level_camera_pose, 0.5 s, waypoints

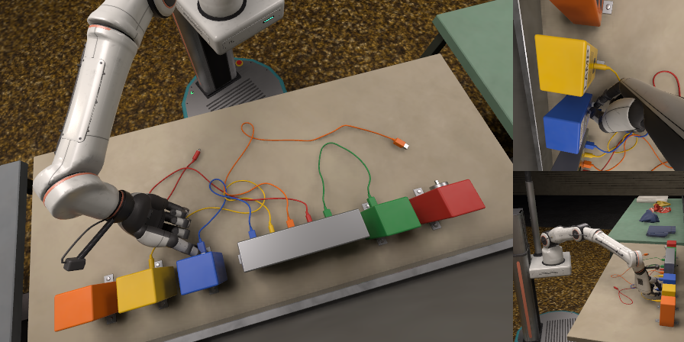R -165 624 29, 89 38 -26, -39 92 5, 0, tips 41 81 167, 33 114 183, 9 62 105, -14 57 94, -30 56 85. Base. Camera 1510, -4 94 33, 100 4 0
R459656257589538474461592505000t500500500i500500500m500500500r500500500l500500500 B500500500

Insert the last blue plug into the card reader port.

R453655257589538474461592504037t494452513
